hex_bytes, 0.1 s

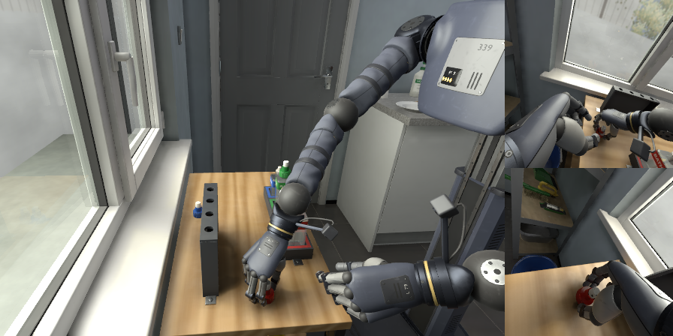R 49 538 463, 0 100 0, -64 0 -77, 29, tips 15 22 124, 24 66 125, 6 67 125, -10 40 65, -21 39 59. L 152 378 374, -36 57 74, 90 0 44, 16, tips 15 -25 124, 15 -69 125, 6 -43 74, -10 -40 66, -22 -39 60. Camera 556, 2 44 90, 100 -3 0

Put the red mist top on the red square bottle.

7FD7E07578017FF785DD08078237F27FD7E87F68007E87F8800800800800800800800800800800800800D75800800800800800800800800800800800800800800800
